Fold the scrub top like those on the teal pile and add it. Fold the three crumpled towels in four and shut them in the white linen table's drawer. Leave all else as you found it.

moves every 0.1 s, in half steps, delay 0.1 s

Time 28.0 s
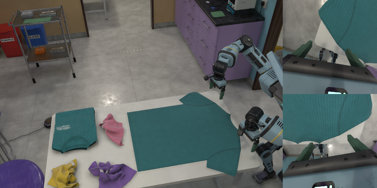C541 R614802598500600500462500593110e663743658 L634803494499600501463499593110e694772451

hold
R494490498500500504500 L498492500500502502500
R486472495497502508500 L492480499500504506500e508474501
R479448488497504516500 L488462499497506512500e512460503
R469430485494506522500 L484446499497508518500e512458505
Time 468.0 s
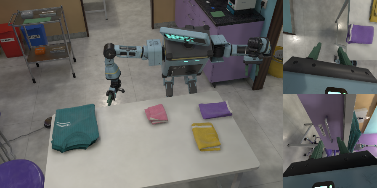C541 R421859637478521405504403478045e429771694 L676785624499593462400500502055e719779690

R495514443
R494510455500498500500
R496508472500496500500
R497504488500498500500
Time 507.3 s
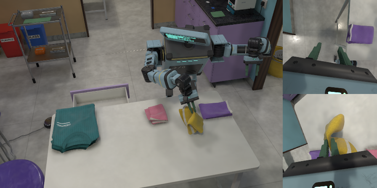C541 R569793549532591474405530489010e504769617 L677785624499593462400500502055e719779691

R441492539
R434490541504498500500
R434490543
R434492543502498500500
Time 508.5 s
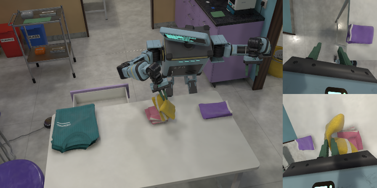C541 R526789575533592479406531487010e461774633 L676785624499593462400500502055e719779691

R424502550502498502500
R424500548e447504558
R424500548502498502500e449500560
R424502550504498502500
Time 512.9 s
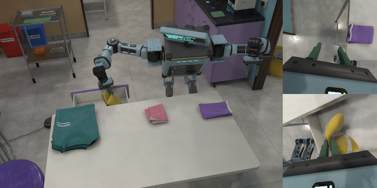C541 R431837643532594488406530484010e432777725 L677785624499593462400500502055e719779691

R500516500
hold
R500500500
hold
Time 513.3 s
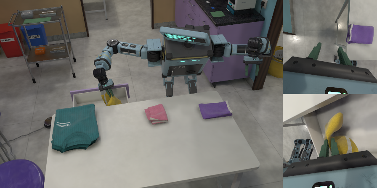C541 R431840643532594488406530484010e432779724 L676785624499593462400500502055e719779691

hold
hold
hold
hold
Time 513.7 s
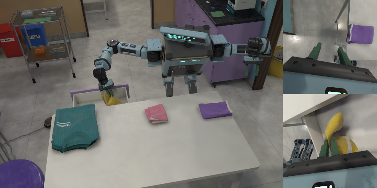C541 R431840643532594488406530484010e432779724 L676785624499593462400500502055e719779691

hold
hold
hold
hold
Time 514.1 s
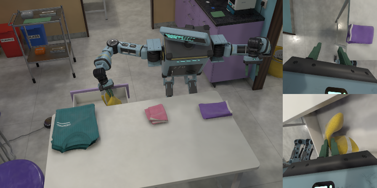C541 R431840643532594488406530484010e432779724 L676785624499593462400500502055e719779691

hold
hold
hold
hold
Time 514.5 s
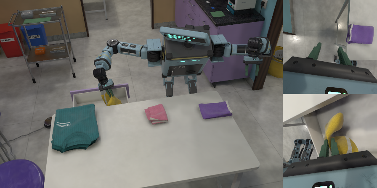C541 R431840643532594488406530484010e432779724 L676785624499593462400500502055e719779691

hold
hold
hold
R498508498500500498500
R494516498
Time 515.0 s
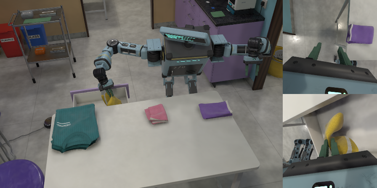C541 R431840643532594488406530484010e432779724 L676785624499593462400500502055e719779691

R488526495
R485532493500500498500
R483536493
R481534492500498498500
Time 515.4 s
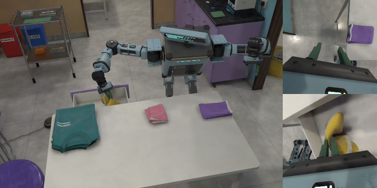C541 R428846642534593488407532485010e431779722 L676785624499593462400500502055e719779691

R477528492500500496500
R472526494500500496500
R468524493500500496500
R468524493500500496500
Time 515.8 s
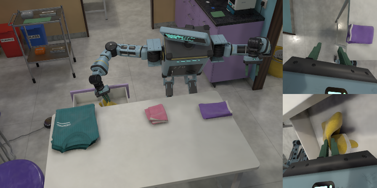C541 R423852640536592489407535484010e430781717 L676785624499593462400500502055e719779691

R469524491500500496500
R469524491
R467522491500498498500
R466520493
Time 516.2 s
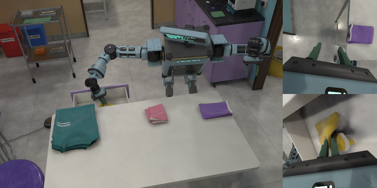C541 R416858638539591489408537484010e429782710 L676785624499593462400500502055e719779691

R466520493502500500500
R464520493
R465520491
R465518491
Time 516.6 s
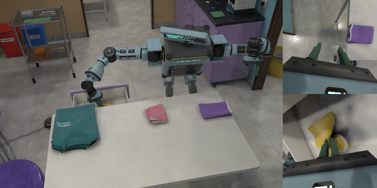C541 R409862636539591490409538485010e428784702 L677785624499593462400500502055e719779691

R470514494502498502500
R480510496
R490506497
hold
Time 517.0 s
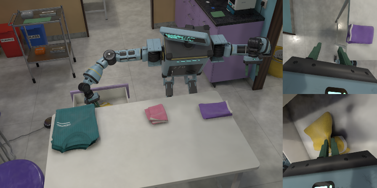C541 R403865635539592491409537484010e428786695 L676785624499593462400500502055e719779691

hold
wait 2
R494502500
R484508497500500502500
R474512494500500506500
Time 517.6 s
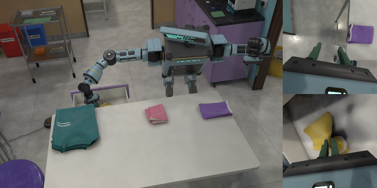C541 R403865635539592491408537484010e428786694 L677785624499593462400500502055e719779691

R468516493499500508500
R464516493497500508500
R462516493497500510500
R462518493499500512500
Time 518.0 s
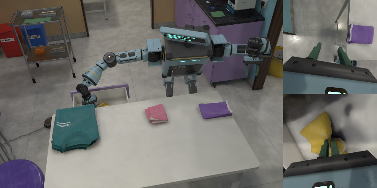C541 R397868633535593490407534484010e429788688 L676785624499593462400500502055e719779691

R463516491499500512500
R463516491499500514500
R462516493499500516500
R468512495497500514500
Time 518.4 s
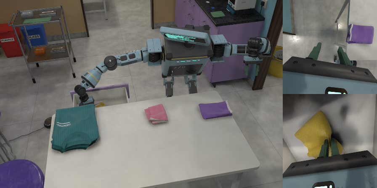C541 R389872631527596489405525484010e430791682 L676785624499593462400500502055e719779691

R476508496497500512500
R488506497
hold
R498502500
